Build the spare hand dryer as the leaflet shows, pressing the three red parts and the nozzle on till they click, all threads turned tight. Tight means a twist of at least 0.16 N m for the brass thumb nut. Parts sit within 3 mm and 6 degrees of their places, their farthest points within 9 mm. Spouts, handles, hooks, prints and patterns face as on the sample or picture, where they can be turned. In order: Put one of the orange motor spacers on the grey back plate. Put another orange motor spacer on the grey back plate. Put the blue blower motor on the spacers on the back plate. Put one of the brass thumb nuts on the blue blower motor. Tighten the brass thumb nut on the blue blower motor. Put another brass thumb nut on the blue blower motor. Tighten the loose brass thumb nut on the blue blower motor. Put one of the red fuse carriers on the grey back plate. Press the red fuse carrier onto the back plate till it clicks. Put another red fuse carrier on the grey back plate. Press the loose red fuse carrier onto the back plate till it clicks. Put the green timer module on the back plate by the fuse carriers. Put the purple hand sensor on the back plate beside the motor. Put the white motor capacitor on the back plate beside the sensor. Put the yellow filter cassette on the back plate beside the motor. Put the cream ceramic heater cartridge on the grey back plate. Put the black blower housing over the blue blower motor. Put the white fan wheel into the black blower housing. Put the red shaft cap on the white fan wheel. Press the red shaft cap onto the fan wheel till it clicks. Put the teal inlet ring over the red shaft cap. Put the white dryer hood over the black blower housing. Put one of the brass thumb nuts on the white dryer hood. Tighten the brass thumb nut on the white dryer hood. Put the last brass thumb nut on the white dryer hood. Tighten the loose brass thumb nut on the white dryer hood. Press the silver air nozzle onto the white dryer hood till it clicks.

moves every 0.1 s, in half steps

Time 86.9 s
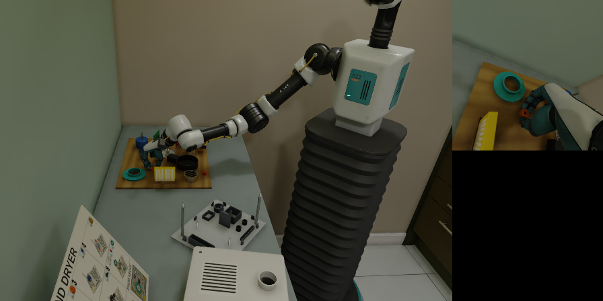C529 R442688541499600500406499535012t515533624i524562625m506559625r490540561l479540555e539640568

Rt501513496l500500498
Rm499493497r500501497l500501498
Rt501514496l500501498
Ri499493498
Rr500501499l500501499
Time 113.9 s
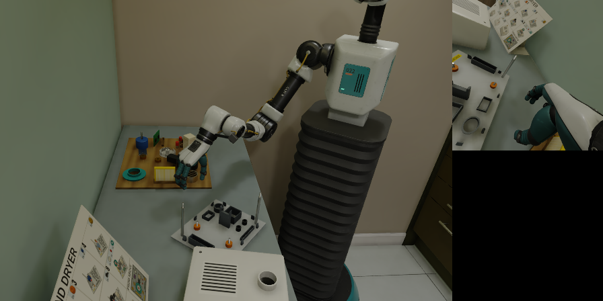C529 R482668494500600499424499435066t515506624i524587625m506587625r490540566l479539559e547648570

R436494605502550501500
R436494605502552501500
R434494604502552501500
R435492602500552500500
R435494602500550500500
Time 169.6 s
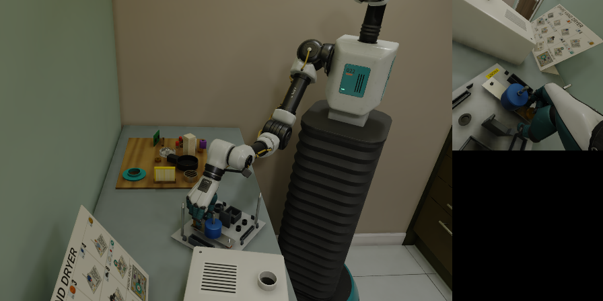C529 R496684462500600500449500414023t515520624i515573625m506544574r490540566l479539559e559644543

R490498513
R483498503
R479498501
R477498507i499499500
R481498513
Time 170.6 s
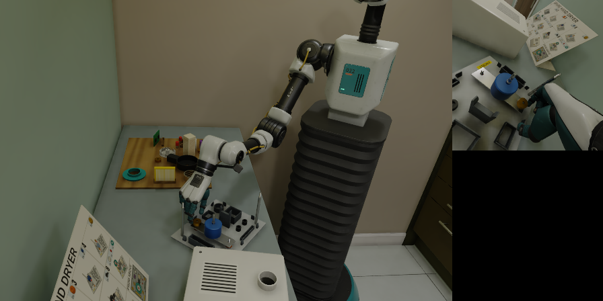C529 R489684468500600500449500414024t515520624i514575626m506544574r490540566l479539559e554644548

R501496516i501495500
R491496509
R484496486i500498500
R486496465i500502500
R493496468
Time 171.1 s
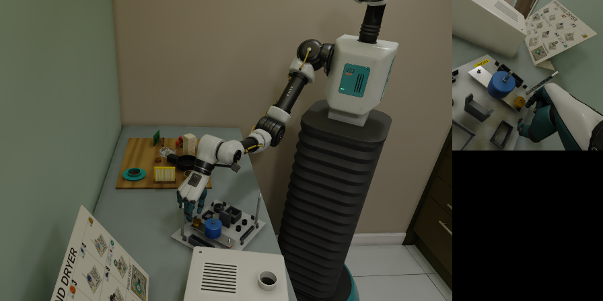C529 R487684467500600500449500414022t515520624i515571626m506544574r490540566l479539559e552643546

Ri500502500
hold
hold
R502496501
hold
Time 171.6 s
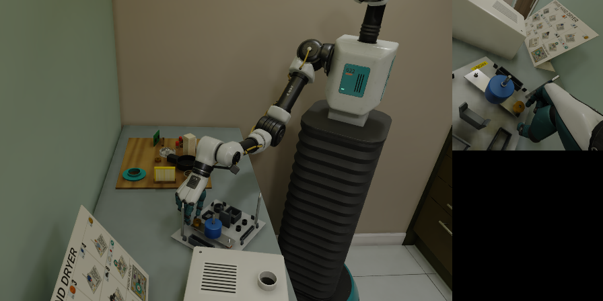C529 R486684465500600500449500414023t515520624i515573626m506544574r490540566l479539559e552642544

R503496499
R511496490
R525496474
R542496471
R552494487
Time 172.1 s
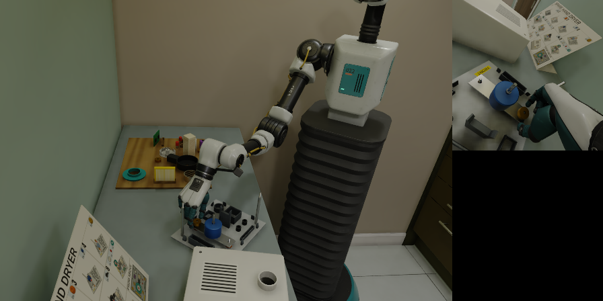C529 R490684461500600500449500414023t515520624i515573626m506544574r490540566l479539559e555641541

R545496508
R522496519
R499496517
R485498508
R479498503
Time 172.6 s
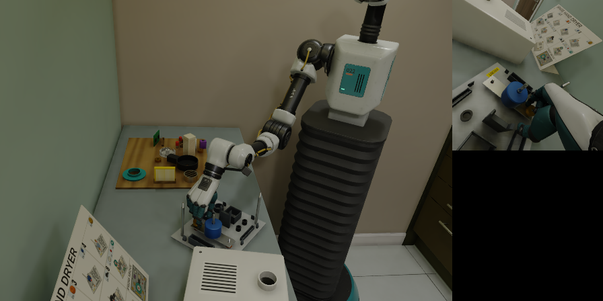C529 R495684463500600500450500414023t515520624i516573626m506544574r490540566l479539559e558644544

R476498504
R477498511500502500500
R479496517
R486496520i499498499
R494496522i499496499
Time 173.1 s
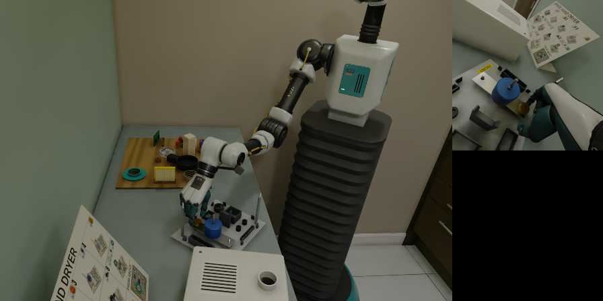C529 R490684465500600500449500414024t515520624i515576626m506544574r490540566l479539559e554643545

R501496522
R507496523
R504496520i501496499
R495496515
R486496498i501497500
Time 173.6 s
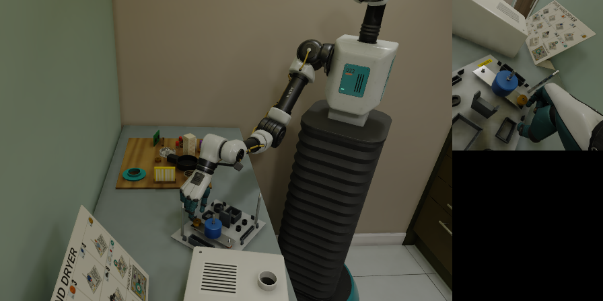C529 R489684470500600500449500414023t515520624i515572624m506544574r490540566l479539559e554645550

R484498473i500500501
R496496456i500501501
R517496455
R528496469
hold
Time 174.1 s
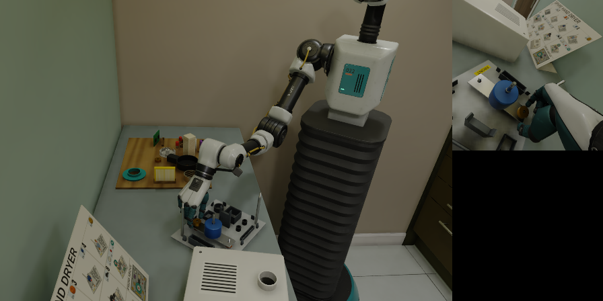C529 R489684462501600500449500414023t515520624i515573625m506544574r490540566l479539559e554641542

hold
R501496503
hold
hold
hold
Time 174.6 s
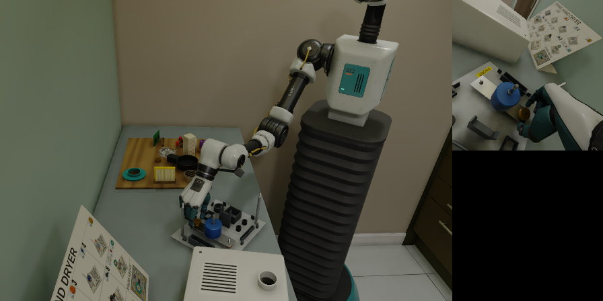C529 R490684461500600500449500414023t515520624i515573625m506544574r490540566l479539559e554641542

hold
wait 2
R502496501500494500500t500504500i500495500
R502494501500490500500t500511500i500488500
Rt500511500
Rt500506500i500494500
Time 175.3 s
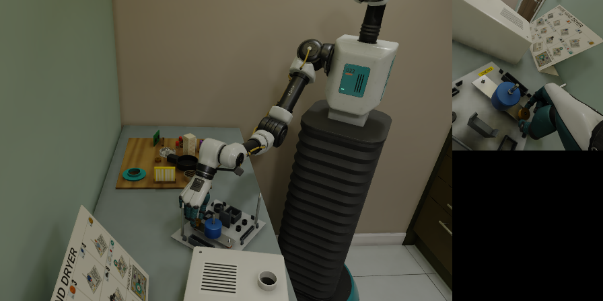C529 R490684461500600500453500412011t515528624i515565626m506544574r490540566l479539559e554641542

R504498502t500499500
Rt501513496i503483494m500500499r500500499l500500499
Rt503527490i506470487m500500497r500500497l500500497
R504498502t505536483i508461479
Ri508463480m500500497r500500497
Rt505536483i508462480m500500497r500500497l501501498
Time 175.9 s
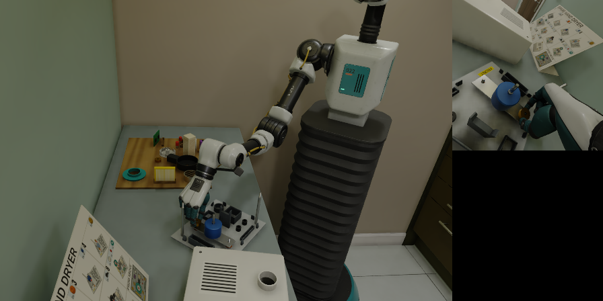C529 R490684461500600500453500412008t515531624i515563625m507544571r491540562l479539556e554641542

Rm500500497l501501498
R504496502500508500500t504534484i507463481m500500497r500500497l501501498
R504496500500522500500t504531486i507465483m500500497r499500497l500500498
R504496500499534502500t504529488i506467485m500500497l500500498
R504496500501538503500t504527489i505469486m500500497r500501497l500500498
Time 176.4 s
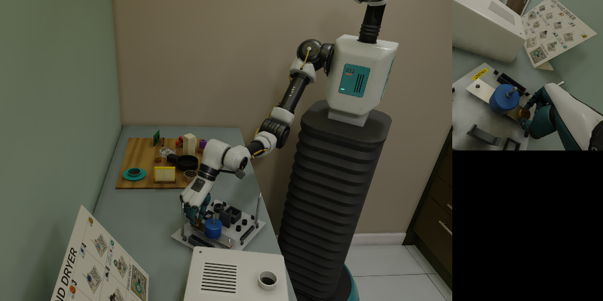C529 R490684461500600499439499420008t513531624i516563626m507544566r490540559l479540553e556642541

R504496502502538501500t506526490i505471487m500500497r500501498l500501498
R502496501500538500500t507524491i504472488m500501498
R502496501500540500500i504472489m500501498r500501499
R504496502500540500500t508523492i504473489l500501499
R504496500500540500500r500502499
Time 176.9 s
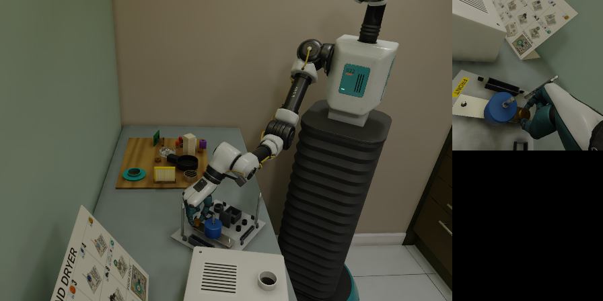C529 R490684461500600499417500444009t512530624i515563626m507545563r490542556l478542551e560641538

R504496502502540501500i504474490
R504496502502540501500t508523492
R504496502500540500500r499501500
R504496502500534500500t509523492
R504496502500524500500
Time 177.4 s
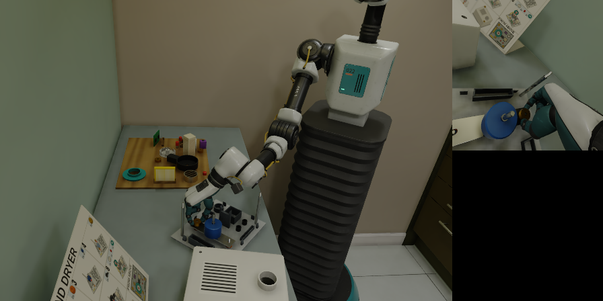C529 R490684461500600500404500472009t512530624i516563626m507545563r490543556l478542551e563639533

R504496500502516501500
R504496502500514500500
R504496502500514500500
R504496502500514500500t511523492i503475490
R504496500500512500500
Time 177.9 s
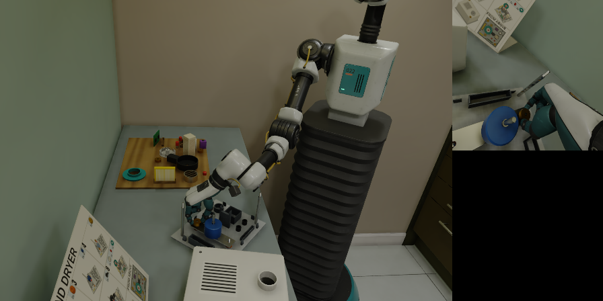C529 R490684461499600499401499483009t512530624i515563626m507545562r490543556l478542551e563637531

hold
Rt512524491
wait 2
R504498502t506512497i501487496
Rt499500500i499500500
Rt500498500i499502500
R504494502503500499500t501496500i500504500
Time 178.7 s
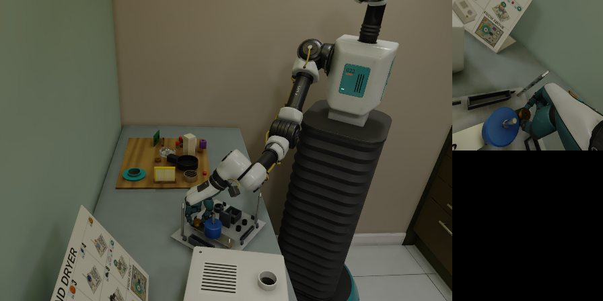C529 R490684461500600499401499485011t511529624i515565626m507545562r490543556l478542551e563636530

R503474504t502491500i500508499m500500502r500499502l500499501
R499452506t502493500i500508499m500499507r500498505l501497503
R490436526498504499500t502496500i500505499m500499508r500499504l500499504
R478438552500508500500i500501500m500499507r501497504l500499503
R465454579500512500500m499500505r500498504l500500505
